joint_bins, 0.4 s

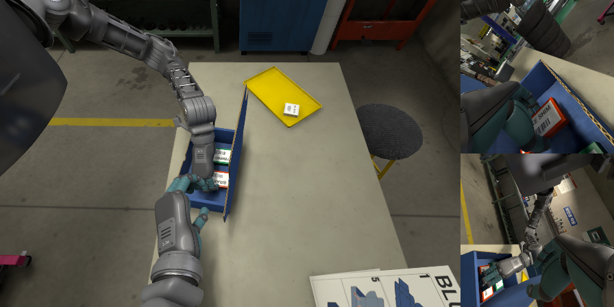R joints 39 45 -30 102 121 -80 -96, 478 -126 257, 24 63 -74, -60 70 39, 34, tips 15 22 124, 20 71 125, 4 72 125, -12 72 121. L joints 33 32 -54 109 57 -64 -40, 456 13 39, 25 0 -97, 1 100 0, 48, tips 15 -11 124, 21 -74 125, 4 -74 125, -12 -70 122. Torso joints 320. Base. Camera 569 -244 667, -9 49 -87, 99 15 -2

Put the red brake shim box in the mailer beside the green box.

128 128 128 128 128 128 128 89 128 128 128 128 128 128 128 128 128 128 128 128 124 127 126 123 126 134 124 88 128 128 128 128 128 128 128 128 128 128 128 128 128 128 128 128
